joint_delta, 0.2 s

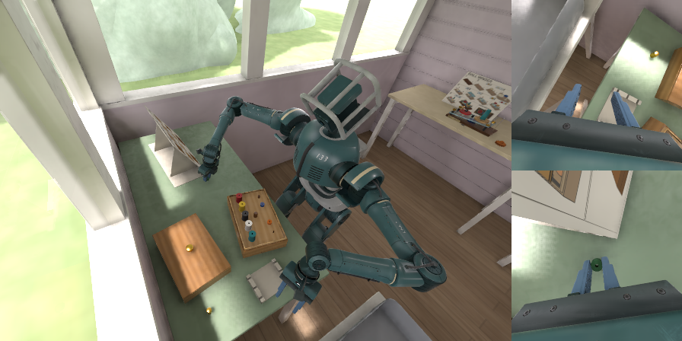R joints 92 62 -110 105 -106 76 108, 452 -352 34, 10 -18 -98, -88 -48 0, 19. L joints 89 75 -85 115 -108 81 58, 468 370 159, 37 11 -92, 30 -95 1, 56. Torso joints 377. Base. Camera 723 483 949, -41 -58 -70, -86 51 8

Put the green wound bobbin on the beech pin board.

R544519528529534552429481 B500500500
